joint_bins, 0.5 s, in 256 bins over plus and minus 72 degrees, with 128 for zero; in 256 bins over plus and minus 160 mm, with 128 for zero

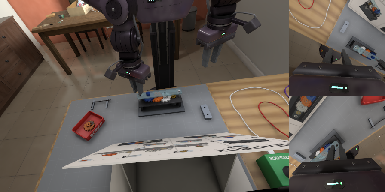R joints 116 27 -125 108 -62 15 -162, 455 -119 133, 0 0 -100, -52 -85 0, 14. L joints 139 31 -135 123 -55 26 -157, 408 145 207, 0 -1 -100, 48 -87 1, 30. Torso joints 729. Base. Camera 831 -26 523, -66 -13 -74, -4 99 -14

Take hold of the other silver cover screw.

124 127 126 127 130 125 128 32 128 128 128 128 128 128 128 69 128 128 128 128
